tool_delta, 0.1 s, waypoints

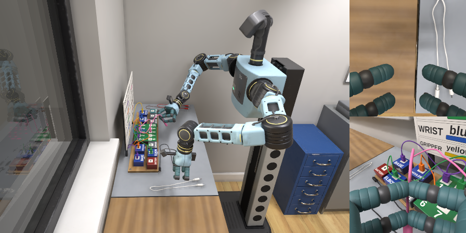R -44 709 1232, -53 32 -78, -78 18 60, 0, tips 19 -4 108, 19 6 108, -19 6 107, -19 -6 108. L 44 719 798, -12 99 -1, -6 0 100, 27, tips 19 22 109, 19 -21 109, -19 -22 109, -19 21 109. Base. Camera 854, 2 48 88, 100 -4 0

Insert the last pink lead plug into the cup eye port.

R526498532472513497500t500511490i500482484m500485485r500516485 L499499499500500500501t500500500i500499500m500499500r500500500 B500500500
